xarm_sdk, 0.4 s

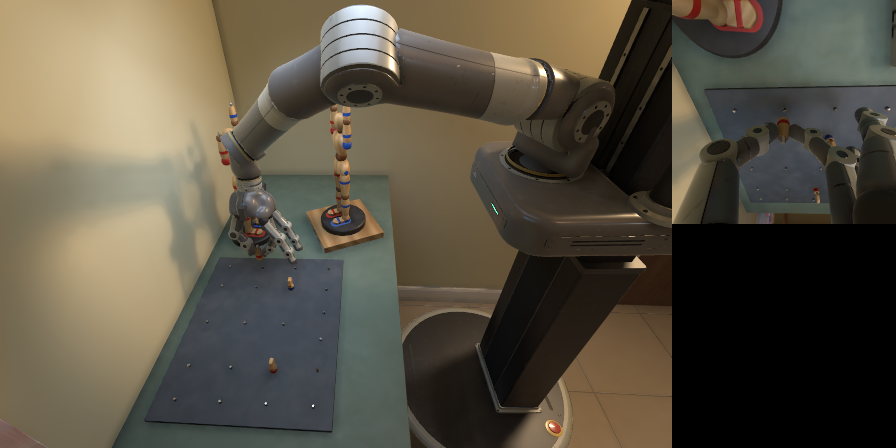R 675 -57 80, 3 17 -98, -99 12 -1, 11, tips 0 -19 175, 30 100 174, 0 15 177, -30 101 174. Base. Camera 432 597 692, 4 -77 -63, -100 -2 -4
arm.set_servo_cartesian([674.9, -57.1, 79.8, -179.6, 10.0, -96.9])
arm.set_gripper_position(60)
arm.move_thumb(0.0, -19.0, 174.8)
arm.move_index(30.3, 100.2, 174.1)
arm.move_middle(0.0, 15.0, 177.2)
arm.move_ring(-30.3, 100.8, 173.8)
base.move(0.0, 0.0, 0.0)

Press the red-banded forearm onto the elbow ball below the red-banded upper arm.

arm.set_servo_cartesian([675.2, -56.9, 151.9, -179.6, 10.0, -96.9])
arm.set_gripper_position(0)
arm.move_thumb(0.0, 0.5, 166.5)
arm.move_index(30.3, 94.8, 176.1)
arm.move_middle(0.0, -16.2, 160.9)
arm.move_ring(-30.3, 95.5, 176.3)
